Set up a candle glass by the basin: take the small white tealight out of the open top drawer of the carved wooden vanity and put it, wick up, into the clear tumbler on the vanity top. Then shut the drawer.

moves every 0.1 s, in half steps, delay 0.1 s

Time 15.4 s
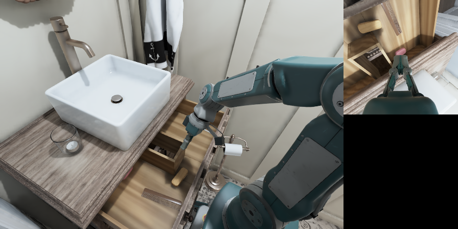C545 R516633345458586472443451434000

R594542537495512509500
R593542535496514510500
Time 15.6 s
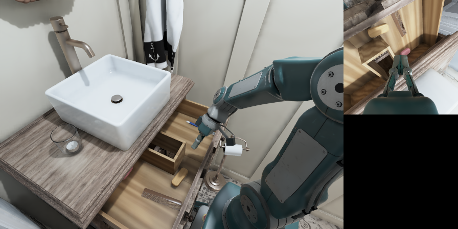C545 R526637349453584471442447438000

R594544531498518511500
R593548530500520511500
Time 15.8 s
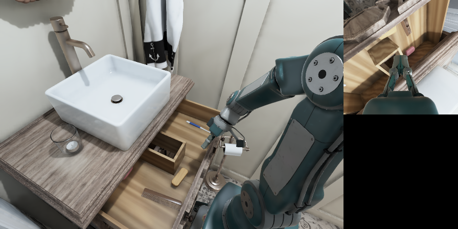C545 R536642353448581473441443442000

R590554527503522511500
R587558527505524513500
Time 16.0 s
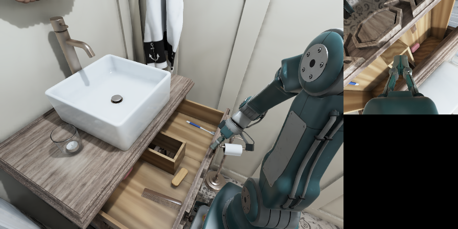C545 R546648356442578478440440447000

R579564527507526513500
R568572533510530512500
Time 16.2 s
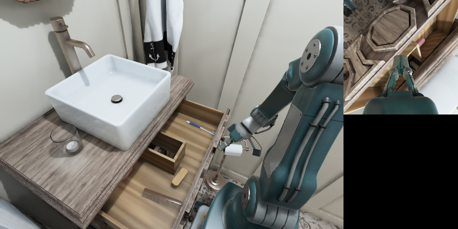C545 R556655358436575485438438452000

R549576538510532512500
R534576543512534511500
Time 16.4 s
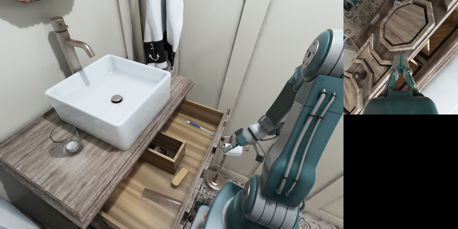C545 R562663362431572496436436457000

R517574546513534510500
R506570544512530508500
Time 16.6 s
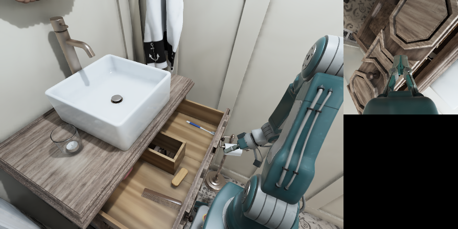C545 R565671367428569508434435462000

R501554534509524505500
R499534524507516504500
